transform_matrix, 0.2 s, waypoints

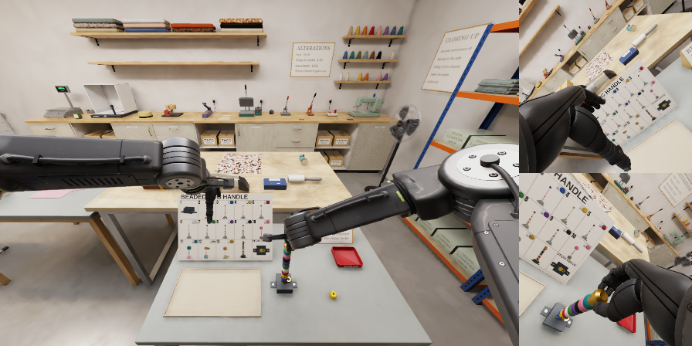R 507 -103 253, -1 0 -100, 99 -15 -1, 17, tips 13 25 104, 20 56 105, 4 54 105, -9 35 48, -18 35 43. L 501 114 424, 0 0 -100, -100 0 0, 81, tips 13 10 103, 18 -89 104, 3 -90 105, -11 -90 102, -24 -88 86. Base. Camera 145 -1 735, 86 -2 -51, -2 -100 0
right matrix: 0.146 0.989 -0.008 0.507 0.989 -0.146 -0.002 -0.103 -0.003 -0.008 -1.000 0.253; gripper: 0.017; thumb: 0.013 0.025 0.104; index: 0.020 0.056 0.105; middle: 0.004 0.054 0.105; ring: -0.009 0.035 0.048; little: -0.018 0.035 0.043
left matrix: 0.000 -1.000 -0.002 0.501 -1.000 0.000 -0.001 0.114 0.001 0.002 -1.000 0.424; gripper: 0.081; thumb: 0.013 0.010 0.103; index: 0.018 -0.089 0.104; middle: 0.003 -0.090 0.105; ring: -0.011 -0.090 0.102; little: -0.024 -0.088 0.086
base: 0.000 0.000 0.000

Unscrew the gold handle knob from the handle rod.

right matrix: -0.455 0.890 0.001 0.507 0.890 0.455 -0.003 -0.107 -0.004 0.000 -1.000 0.253; gripper: 0.003; thumb: 0.014 0.043 0.098; index: 0.018 0.045 0.102; middle: 0.004 0.046 0.102; ring: -0.009 0.035 0.047; little: -0.018 0.034 0.044
left matrix: 0.002 -1.000 -0.002 0.502 -1.000 -0.002 0.000 0.113 0.000 0.002 -1.000 0.424
